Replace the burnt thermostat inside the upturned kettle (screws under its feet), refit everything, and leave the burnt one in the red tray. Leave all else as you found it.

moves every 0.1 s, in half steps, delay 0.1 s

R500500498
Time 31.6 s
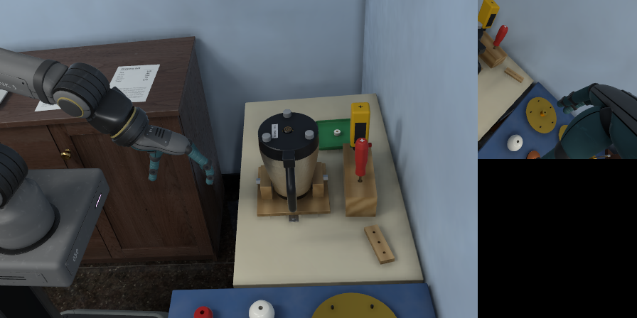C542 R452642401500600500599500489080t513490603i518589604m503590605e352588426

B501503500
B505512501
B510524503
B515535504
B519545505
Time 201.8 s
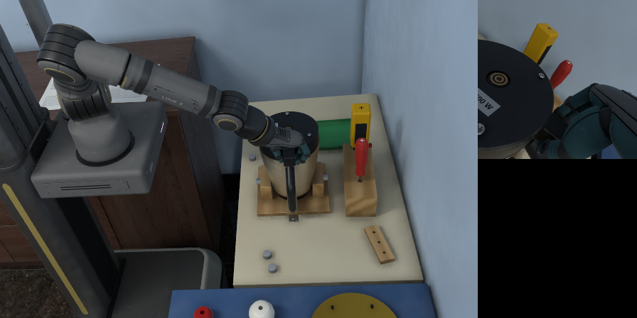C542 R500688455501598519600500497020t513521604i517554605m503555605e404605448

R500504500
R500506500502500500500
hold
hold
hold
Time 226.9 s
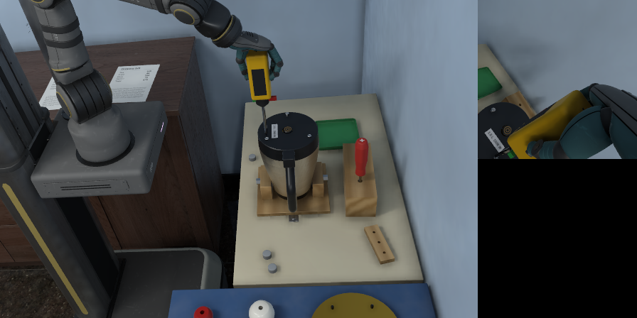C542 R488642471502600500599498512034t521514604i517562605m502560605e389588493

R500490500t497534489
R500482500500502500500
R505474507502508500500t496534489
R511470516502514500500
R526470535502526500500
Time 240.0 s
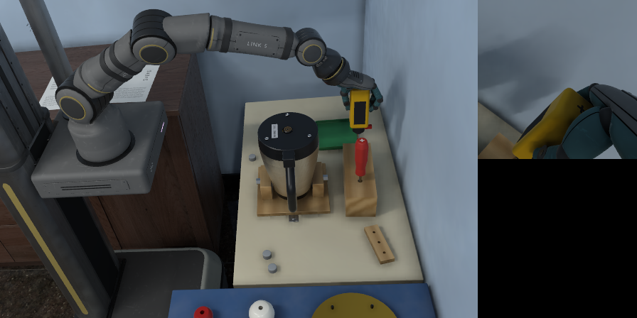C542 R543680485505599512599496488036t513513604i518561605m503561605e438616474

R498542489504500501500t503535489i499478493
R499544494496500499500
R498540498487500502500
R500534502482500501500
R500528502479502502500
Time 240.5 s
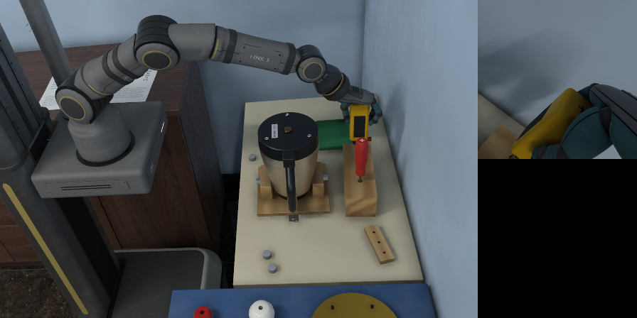C542 R543688483505599511599496488036t514513604i518561605m503561605e440618473

R500522502479502502500
R500512500484502501500
hold
R498500498
hold
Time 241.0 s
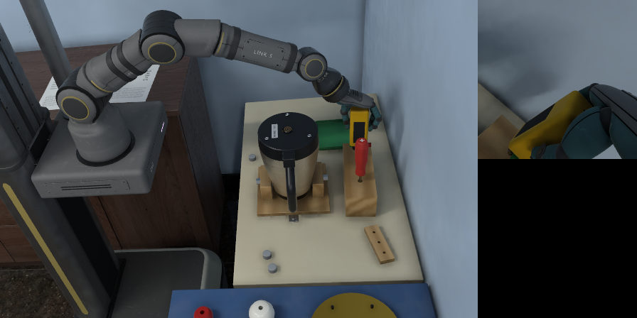C542 R543692483504600500599496487036t515513605i518561605m503561605e441619479

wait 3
Rt500534489
hold
hold
R499498496t499518497i499488497m501493498
Rt501500500i500499500m500499500
Rt500499500i500501500m500501500
Rt499499500i500501500m500502500
Rt499499500i500502500m500502500
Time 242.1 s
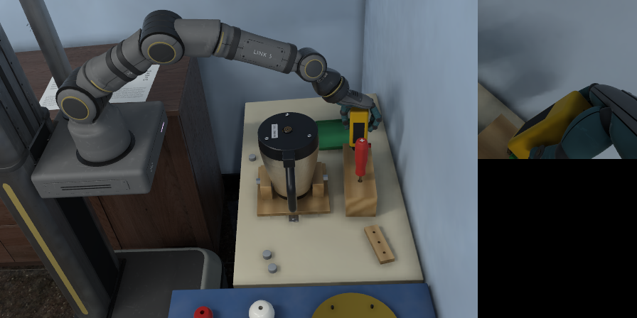C542 R543693483504600500599496487039t516511605i518563606m504562606e441619479

Rt499498500i500502500m500502500
R500500500t499494499i500508499m500507499
Rt498489499i500515499m500511500
Rt498486499i500516499m500513500
Rt499486499i500513500m500516500
Ri500508500m500515499
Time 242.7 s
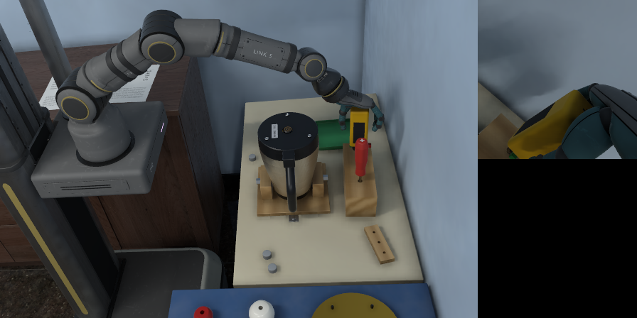C542 R543693483504600500599496487064t514500604i518578605m504574606e441619479

Rt500494499
Rt500497500i500502500m500505500
Ri500502500
Ri500503499
hold
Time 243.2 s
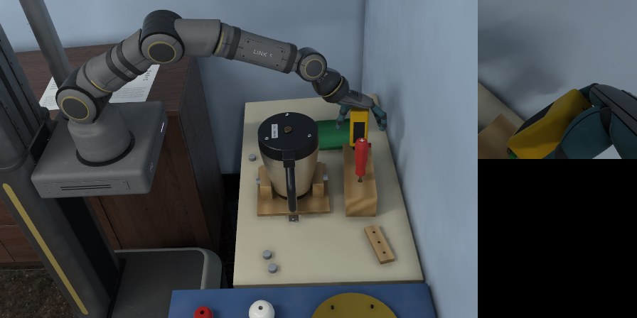C542 R543693483504600500599496487080t513489603i518588605m504590605e442619479

R500494500
R500482500
R500464500
R500442498
R498422498
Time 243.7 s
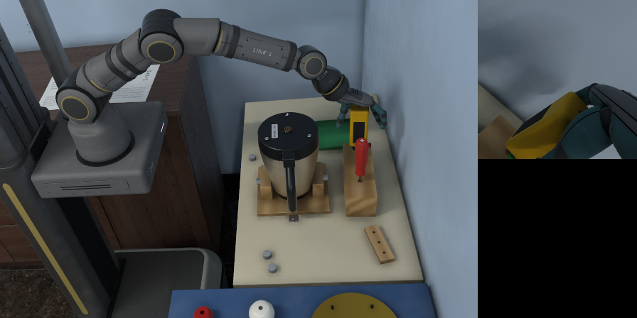C542 R543691483504600500599496487080t513489603i518587605m504590605e441618479

R498408500
R498410500
R500436500
hold
hold
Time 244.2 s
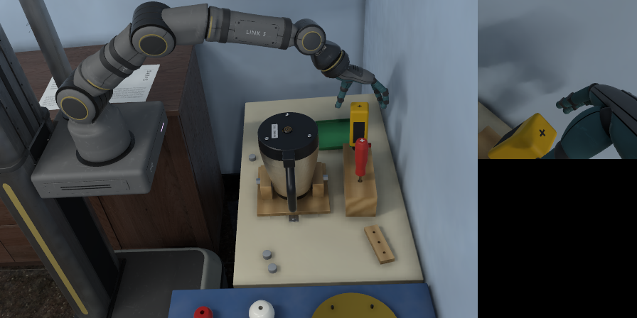C542 R543675483504600500599496487080t513489603i518587605m504590605e438614479

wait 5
R500500500
hold
hold
hold
hold
Ri499502499m500491500
Ri497502499m500467492
Ri496503499m501452473
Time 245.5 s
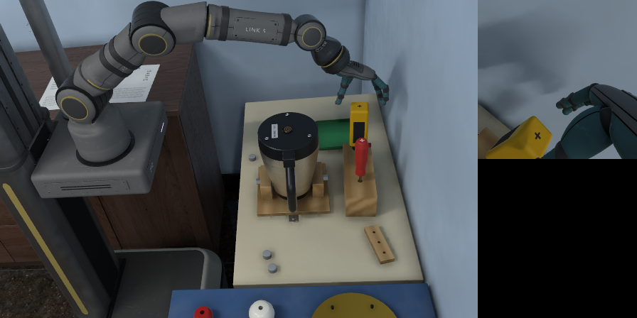C542 R543674483504600500599496487080t513489603i517586605m504583605e438614479

Ri496503499m502461460
Rm502481467
hold
hold
Rm500500498
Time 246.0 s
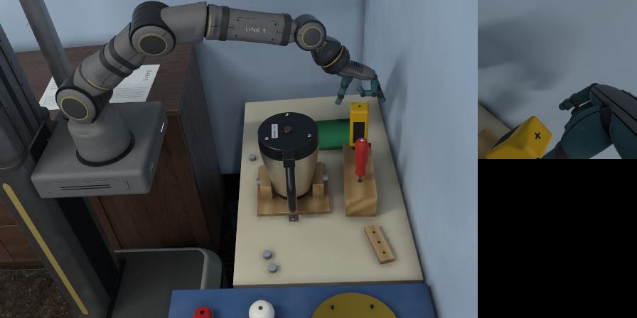C542 R543674483504600500599496487060t513489603i513588604m505537564e438614479

R491498503t500503501i500496501
R468496511t500508501i500491498e476472496
R439492522t500511497i500488491
R407492534500502500500t499511492i500490489
R384496545500508502500t499511487i500491488
